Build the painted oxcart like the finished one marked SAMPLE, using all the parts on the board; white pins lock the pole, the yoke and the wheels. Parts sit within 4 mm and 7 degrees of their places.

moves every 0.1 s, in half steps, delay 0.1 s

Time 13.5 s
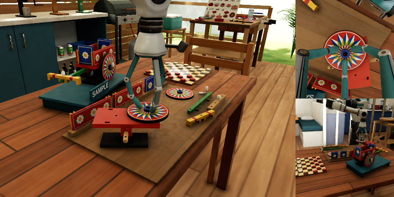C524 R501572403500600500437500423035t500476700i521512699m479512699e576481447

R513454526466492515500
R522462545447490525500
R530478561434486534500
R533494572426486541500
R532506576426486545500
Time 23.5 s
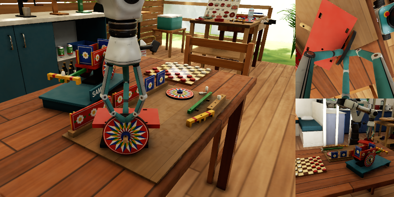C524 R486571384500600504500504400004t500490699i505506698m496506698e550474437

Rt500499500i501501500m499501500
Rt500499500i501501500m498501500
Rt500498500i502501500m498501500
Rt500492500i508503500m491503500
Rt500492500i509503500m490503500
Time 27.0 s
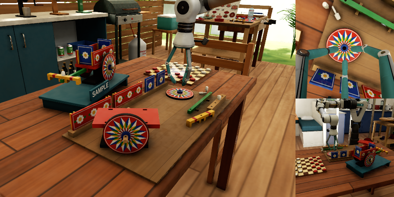C524 R535585489500600500437500423036t500476700i521512700m479512700e611484447

hold
hold
R499510497
R499522497498500499500
R499538497
R499544497
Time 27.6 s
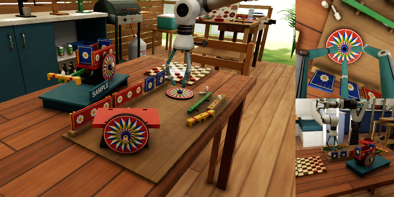C524 R535588489500600500437500423036t500476700i521512700m479512700e609486448

R502540497
R502532497
hold
R500508496
hold
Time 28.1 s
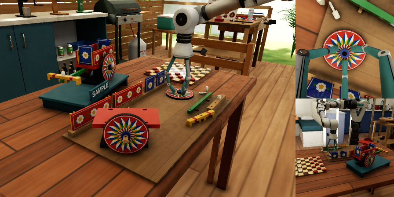C524 R535595489500600499437500423036t500476700i521512700m479512700e608488448

Rt500504500i497498500m502498500
Rt500506500i495497500m504497500
Rt500506500m504497500
Rt500506500i495497500m505497500
Rt500506500i495497500m505497500
Rt500506500i495497500m505497500
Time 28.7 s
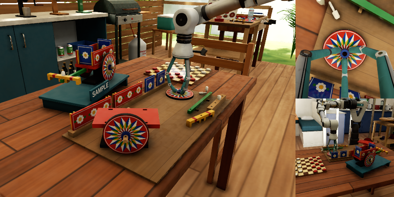C524 R535594489500600500437500423022t500483700i515509700m485509700e608488448

Rt500503499i498499499m502499499
Rt500508497i490494496m509495496
Rt500514495i483490493m517490493
Rt500517494i478487491m522487491
hold
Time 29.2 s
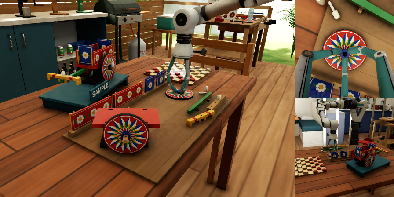C524 R535595489500600499437500423017t500485699i513508699m486508699e608488448

Rt500516494
Ri479489491m521488491
hold
hold
R499486495
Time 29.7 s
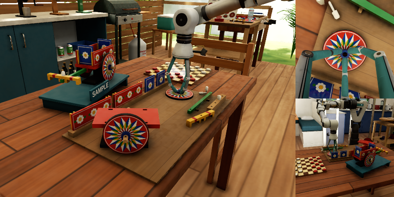C524 R535595489500600499437500423017t500486699i513507699m486508699e608488448

R495474488
R484460463500496500500e504480500
R474452432500490500500
R461448399500482500500
R452444378500474500500
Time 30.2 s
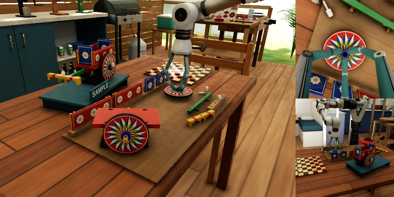C524 R532588480500600500440500420017t500486699i513508699m486508699e610484448

R448442366500466500500
R446442361500464500500
R447442359500462500500t500515495i478490491m521487491e473478503
R445442358498464499500e466476503
R445442358498462499500e454474504
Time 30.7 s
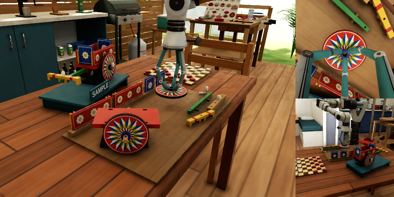C524 R521577452500600500462500408017t500486699i512508699m486508699e606479448

R445444358498464499500e443472502
R445446358498468499500
R445448358498474499500
R445460355
R445472358499490502500
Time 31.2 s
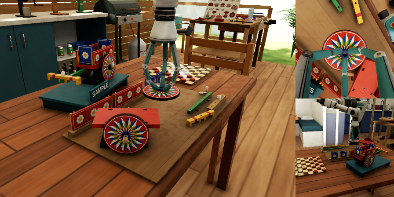C524 R510567426501600500481500402017t500486699i512508699m486508699e595475448

R452500371499496502500e411494490
R461526392e416506489
R475540428e440514491
R486540460
R496526484
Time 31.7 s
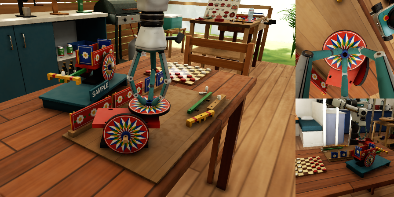C524 R502570404500600500484500401017t500486699i512508699m486508699e577474446

hold
hold
Rm522488491
hold
hold
Rt500507498i489494496m512494496
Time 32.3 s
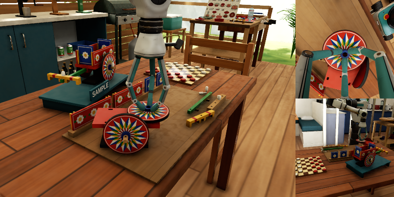C524 R501573403500600499484499401017t500486699i512508699m486508699e575475446

Rt500499500i499500500m500499500
Ri501500500m499500500
Rt500499500i501501500m499501500
Rt500499500i501501500m499501500
Rt500498500i502501500m498501500
Rt500493500i506503500m495503500
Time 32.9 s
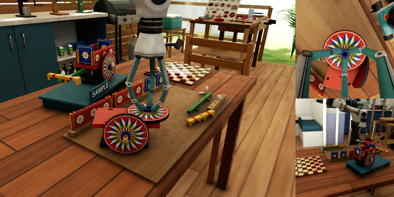C524 R501573403500600499484499401022t500484699i514510700m484510700e575475446

Rt500493500
hold
hold
R499490497
R501478498
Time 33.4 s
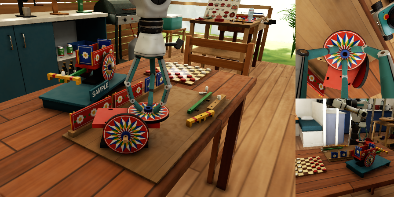C524 R501572403500600499484499401035t500476699i520513700m479512700e575475446

R508462502492506509500i501500499
R521454512482518524500
R539460525466530538500i501500500
R555472534453538549500
R563488539443542555500
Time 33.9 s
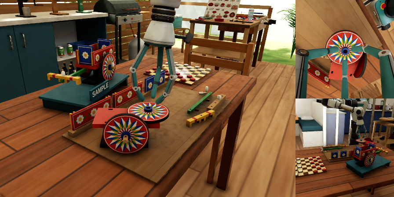C524 R504566405486598488475485404036t500476699i521513699m479512700e590476448

R566500542438542556500
R563510543435540553500
R558514543435538548500
R552520542437534545500
R549526540438530540500
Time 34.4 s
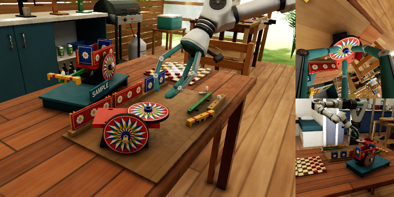C524 R515565411443569455467431436036t500476699i521513700m479513700e642489437

R545534538437526538500
R535544532435524537500
R521552519435520537500
R505550507445516531500
R493542500461512524500e453542521
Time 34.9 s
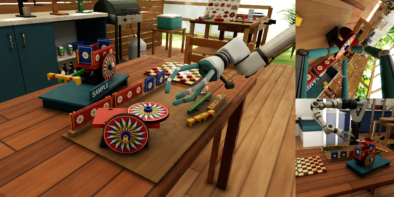C524 R520572415423528442481404479036t500476699i521513700m479512700e644495435

R489526496476508514500
R491512495
hold
hold
hold
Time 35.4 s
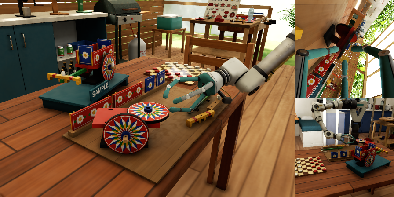C524 R519575415420517443486401490036t500476699i521513700m479512700e640499437

R498498496
R491498492
R483498486
R474500478
R467502474
R467504474
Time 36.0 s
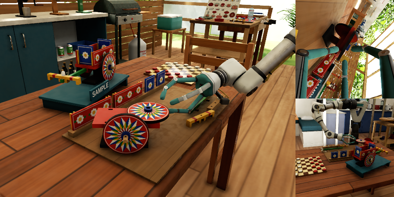C524 R516575413420517443486401490036t500476699i521513700m479512700e639500437

R473504480
hold
hold
R498498496
Rt500502500i498498500m503498499
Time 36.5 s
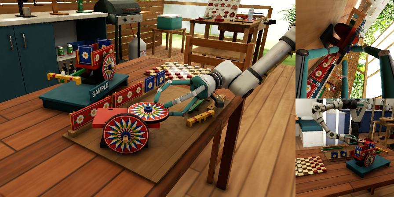C524 R511576410420517443486401490036t500476699i521513700m479512700e636502438

Rt500504500i496497500m505497499
Rt500504500i496497500m505497500
Rt500504500i495498500m504498500
Rt500504500i495498500m504498500
Rt500504500i496498500m504497500
Rt500504500i496497500m504497500
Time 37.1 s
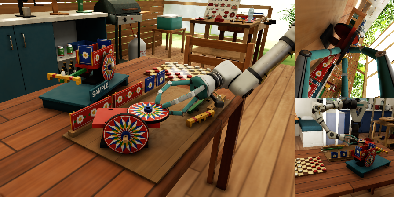C524 R511576410420517443486401490020t500483699i514508700m486508699e636502438

Rt500504500i496497500m504498500
Rt500504500i496497500m504498500
Rt500504500i495497500m504497500
Rt500499500i495497500m504497500
Ri495496500m505496500
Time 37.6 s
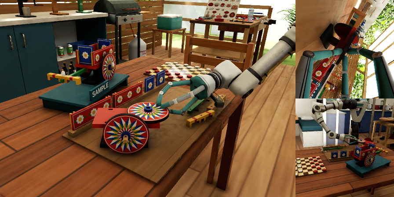C524 R511576410420517443486401490010t500488700i509506700m491506700e636502438

Ri494495499m505496499
Rt500501500i498497499m502498499
Rt500508498i492494496m508494496
Rt500514495i485490492m515490492
Rt500517493i479486489m520486489
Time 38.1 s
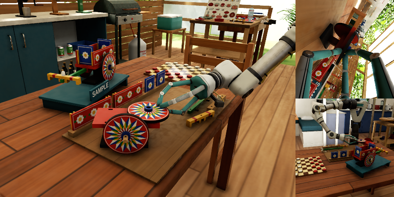C524 R511576410420517443486401490005t500487699i505505700m495505700e636502438

hold
Rm519486490
hold
hold
R499486497
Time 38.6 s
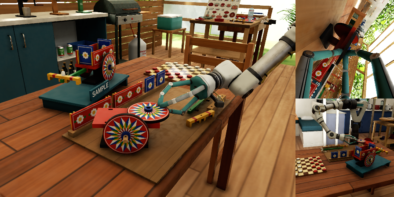C524 R511576410420517443486401490003t500488699i504505699m496505699e636502438

R499472497504498500500
R499448497519496504500
R499432497534492508500
R499426497556488516500
R498426496570482522500t500515495
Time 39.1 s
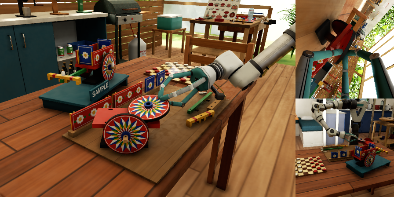C524 R511567410421523443491404474002t500489698i504504699m496504699e641497436

R498432496578476524500
R497438498583472524500
R497444498583468524500
R494446499581464523500
R495448497579460522500
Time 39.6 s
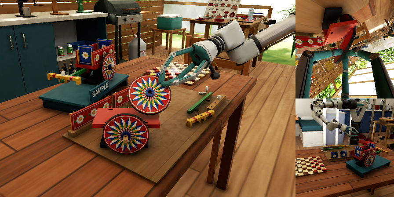C524 R511556411426542447516434426002t500489698i504504699m496504699e646491434

R495448497578458521500
R494448499577454519500
R494448499577452519500
R491448499575448518500
R491450499573446517500
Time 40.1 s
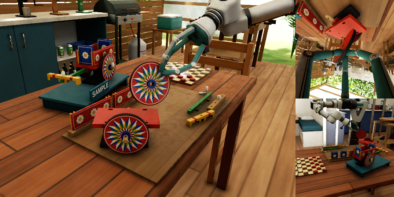C524 R510547411435560453549485414002t500489698i504504699m496504699e645488435

R491448499570444515500
R491450499568442514500e463482520
R488450500566438510500e457478523
R487450502564436509500e451474525
R485450503562432508500
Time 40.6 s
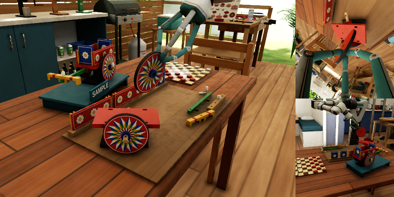C524 R509538412447575461579528445002t500489698i504504699m496504699e636484440

R484452504561430507500
R478454506557428505500
R475456507555428504500
R471464511552426502500
R469472514550424501500
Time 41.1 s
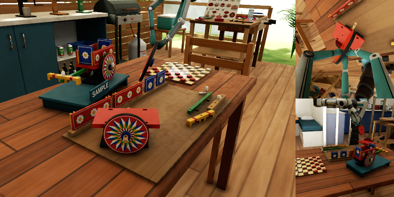C524 R506530415461588472591542506002t500489698i504504699m496504699e621479445

R465484517547422499500e417470517
R464496519544420495500
R464508519542420494500
R463514516539418492500
R466520515537416491500
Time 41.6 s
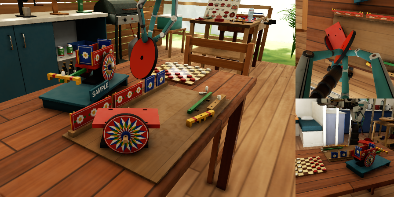C524 R499531420477596483571529565002t500489698i504504699m496504699e602474448

R467522513534416489500
R467528513531414486500
R465534512528416484500e418492494
R463548513523418483500e417498492
R460564514521426484500
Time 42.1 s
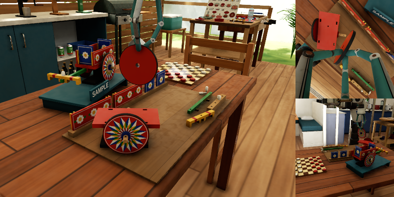C524 R493538424494600495521506597002t500489698i504504699m496504699e584472447

R459588511514446487500
R462610506
R471620497504488498500
R481616489
R490590485
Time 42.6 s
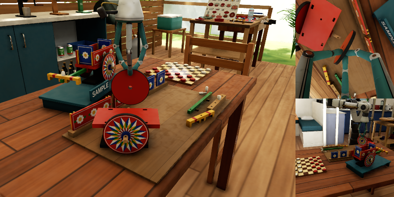C524 R487557426501600500498500600002t500489698i504504699m496504699e573477446

R496562486
R499534490
hold
hold
hold
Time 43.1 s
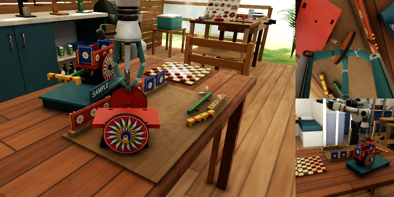C524 R486568425500600500498500600002t500489698i504504699m496504699e571484446

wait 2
R500502496497498501500
R501506494
R501510494496496500500
R502510492
R502508489
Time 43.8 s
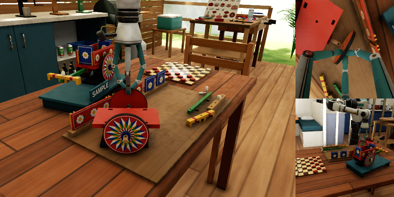C524 R486570424500600498496502600002t500489698i504504699m496504699e572485446

R501506487498498499500
R500502484e500498500
R500500484
R501496482
R501496482
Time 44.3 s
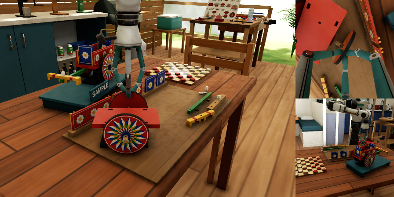C524 R486571422500600497495503600002t500489698i504504699m496504699e571485446

R501496482
R501496482
R501496482
R501496482
R499496481
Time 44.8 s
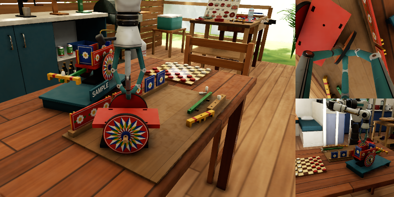C524 R486571418500600497495503600002t500488698i504504699m496504699e570485445

R501496482
R499496481
R501496482
R501496482
R501496482
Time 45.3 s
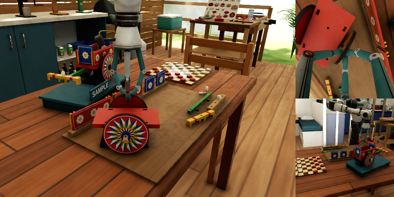C524 R486571415500600497495503600002t500488698i503504699m496504699e569485445

R501496482
hold
hold
R500494496
hold
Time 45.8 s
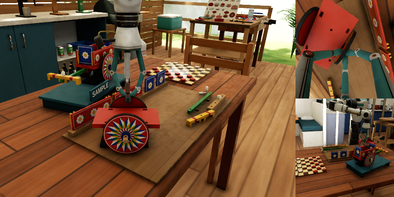C524 R486571414500600497495503600002t500488699i503504699m496504699e569485445

hold
hold
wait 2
R499498497t500513495i483489491m517489492
Rt500506498i493495497m507495497
Rt500499500i501500500m499500500
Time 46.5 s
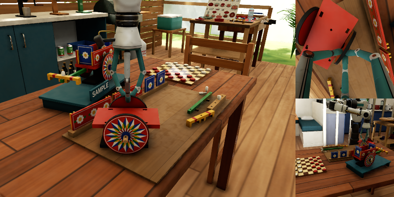C524 R486571413500600497495503600003t500488698i504504699m496504699e568485445

Rt500499500i501500500m499500500
Rt500499500i501501500m499501500
Rt500498500i502501500m499501500
Rt500496500i504502500m496502500
Rt500491500i512505499m490505500
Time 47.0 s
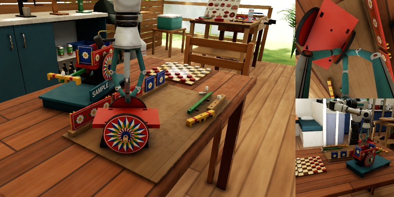C524 R486571413500600497495503600011t500484699i507506700m492506699e568485445

Rt500494501i510504500
Rt500498500m494502500
Rt500502500
R502488497t500502500i501500500m499500500
R502474497
R507454504m499500500
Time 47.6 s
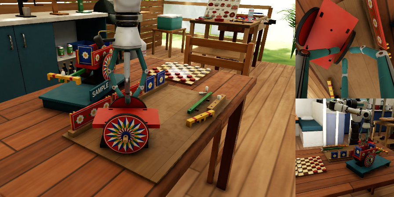C524 R486570413500600497495503600027t500480699i517510700m483510699e569484445

R515440513
R541446537500502500500
R567462564500506500500
R590484589500508500500e614490519
R603500601503510499500
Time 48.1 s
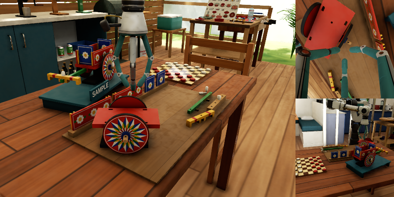C524 R491561419500600497496503600028t500480699i517510700m482510699e576481447

R607512607503512499500
R609518607503512499500
R609522607503512499500
R609522607503512499500
R608522608503514499500
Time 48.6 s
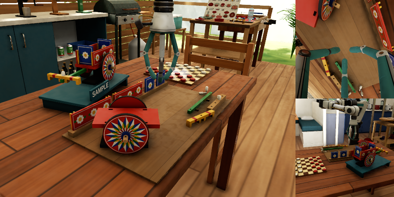C524 R515564443500600499505501600028t500480699i517510700m482510699e606482448

R608524608503514499500
R608524608503512499500
R608522606503512499500e581502480
R608524606
R608524606501506498500
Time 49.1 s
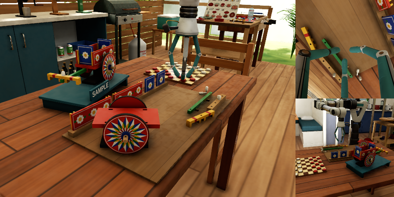C524 R537570466500600500514500599028t500480699i517510700m482510699e625484444

R608530608
R608534606
R599540596
R586546584
R563544559
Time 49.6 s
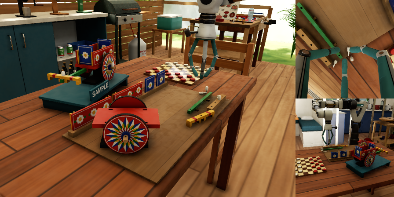C524 R559577488500600499516501599028t500480699i517510700m482510699e633486441

R539538536
R519526515
hold
R503502499502500501500
hold
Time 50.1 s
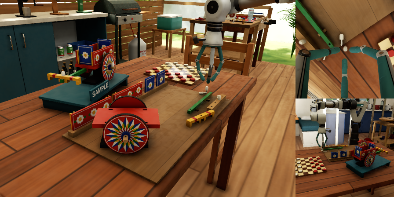C524 R566584495500600500516500599028t500480699i517510700m482510699e633488441

hold
hold
R498510499
R498522499501502498500
R498534499
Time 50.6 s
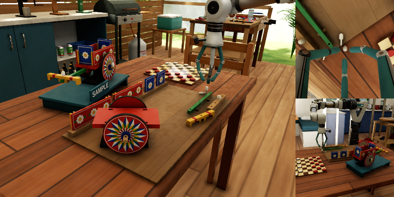C524 R566585495500600500516500599028t500480699i517510700m482510699e633488441

R499536497
R502534497
R502528497
hold
R499508497
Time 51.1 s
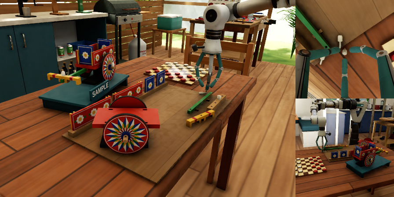C524 R566592496501600500517500599028t500480699i517510700m482510699e631490442

hold
Rt500502500i497498500m502499500
Rt500505500i495497500m504498500
Rm504498500
Rt500505500i495497500m504498500
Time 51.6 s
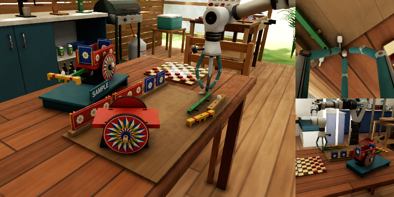C524 R566593496501600500517500599020t500483699i514508700m485508699e631490442

Rt500505500i495497500m504498500
Rt500505500i495497500m504498500
Rt500505500i495497500m504498500
Rt500501499i498499499m502499499
Rt500504498i493496497m507496497
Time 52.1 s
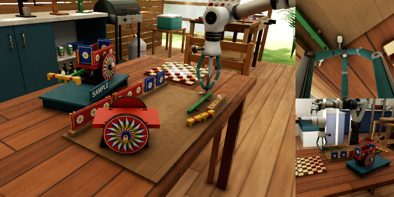C524 R566593496501600500517500599009t500489700i509505700m489507700e631490442

Rt500509496i488493494m512493494
Ri488493494m512493495
Ri488493495
hold
hold
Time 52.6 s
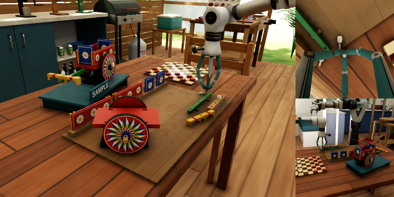C524 R566593496501600500517500599007t500490699i508504699m490506699e631490442

R500484496
R500468496e504488498
R496450491
R490436481
R473426455502498501500
R454420427
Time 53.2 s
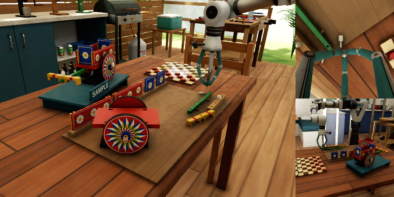C524 R565585494500600500517500599007t500490699i508504699m490506699e633487441

R437424401504496500500
R428430385507494500500
R422438375507492500500
R420442371507492500500
R418446370507492500500e466486515
